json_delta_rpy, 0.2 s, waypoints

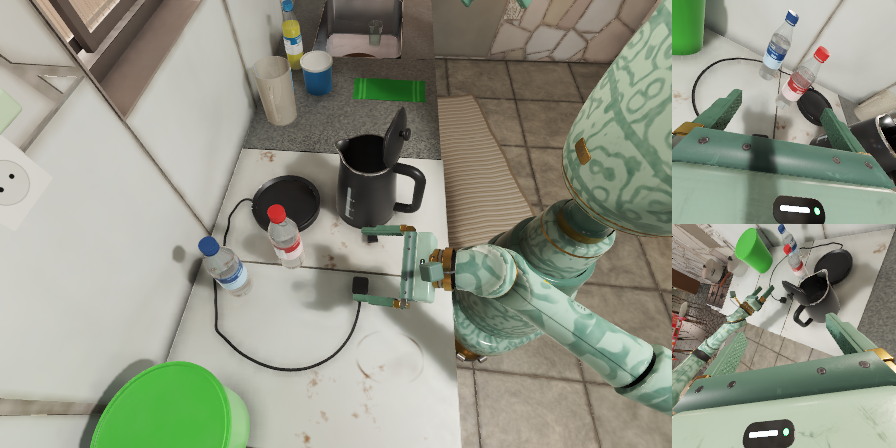R 391 -88 450, 48 61 -64, 51 -78 -36, 110. L 565 277 180, 93 -13 -35, -4 -96 26, 110. Camera 566 522 724, 10 -51 -86, -99 -12 -4

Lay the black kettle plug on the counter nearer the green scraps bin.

{"right": {"position": {"x": -0.3, "y": 0.2, "z": -0.3}}, "left": {"position": {"x": -23.9, "y": -2.9, "z": -68.7}, "rotation": {"roll": 10.7, "pitch": 10.5, "yaw": 2.3}}}
